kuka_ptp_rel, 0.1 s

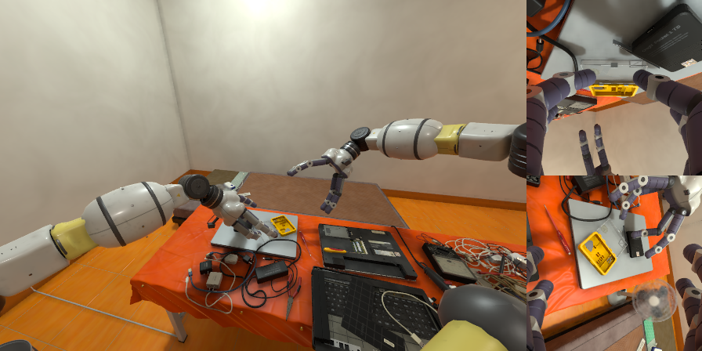R joints -43 119 34 78 -15 76 117, 741 -531 212, 5 77 -64, 56 51 66, 202, tips 30 -118 234, 29 116 234, -29 116 235, -29 -116 234. L joints 90 7 -86 74 -76 52 61, 764 -277 94, 0 -69 -72, 100 -1 0, 54, tips 30 40 235, 29 -40 235, -29 -108 235, -29 108 235. Torso joints 294. Camera 193 -39 633, 81 -38 -44, -42 -91 0

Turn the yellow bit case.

R: PTP_REL {A1 1.38, A2 -0.55, A3 -0.25, A4 2.04, A5 -1.96, A6 -2.29, A7 -1.08}
R: GRIP(183.7)
R: SET_thumb({thumb_x 0.0, thumb_y 2.2, thumb_z 0.1})
R: SET_index({index_x 0.0, index_y -3.8, index_z 0.1})
R: SET_middle({middle_x 0.0, middle_y -3.7, middle_z 0.0})
R: SET_ring({ring_x 0.0, ring_y 3.6, ring_z 0.1})
L: PTP_REL {A1 0.67, A2 0.34, A3 0.30, A4 0.65, A5 0.20, A6 0.43, A7 0.61}
L: GRIP(135.8)
L: SET_thumb({thumb_x 0.0, thumb_y 11.9, thumb_z -0.3})
L: SET_index({index_x 0.0, index_y -11.8, index_z -0.3})
L: SET_middle({middle_x 0.0, middle_y -10.8, middle_z -0.4})
L: SET_ring({ring_x 0.0, ring_y 10.8, ring_z -0.4})
